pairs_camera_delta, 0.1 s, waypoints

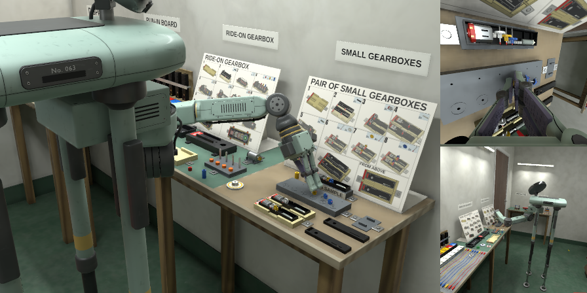R 262 108 1297, 38 92 -9, 52 -29 -80, 2. Base. Camera 628, -1 -93 -37

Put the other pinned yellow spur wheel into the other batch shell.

position x=+1 y=+0 z=+0 grip=-1 | base forward=+0 left=+1 turn_left=+0.0
